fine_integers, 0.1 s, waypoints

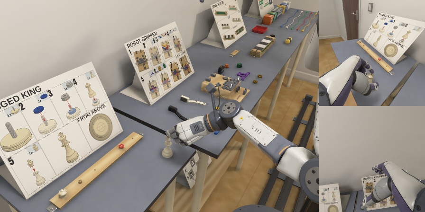R 575 -47 491, 39 65 -66, 91 -39 15, 96, tips 15 -12 123, 21 106 124, 4 106 125, -13 107 122, -28 104 102. L 432 274 105, 66 -26 -71, -38 -93 0, 17, tips 15 -24 124, 16 -68 125, 7 -44 74, -10 -41 66, -22 -39 59. Camera 81 928 719, 44 -69 -57, -83 -56 3
57465,-4697,49118,-21159,-14936,-10805,9600,1493,-1202,12307,2112,10563,12425,394,10632,12533,-1255,10667,12163,-2813,10435,10223,43185,27440,10533,27254,-5344,11317,1681,1481,-2397,12384,1622,-6776,12479,666,-4381,7398,-990,-4058,6618,-2173,-3940,5921

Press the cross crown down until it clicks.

57599,-4613,49098,-21167,-14938,-10789,9600,1492,-1200,12307,2113,10562,12425,393,10631,12533,-1256,10666,12164,-2814,10435,10224,43076,27380,9916,27323,-5182,11040,2084,1481,-2197,12384,1222,-7375,12579,664,-4384,7410,-991,-4061,6633,-2156,-3940,5925
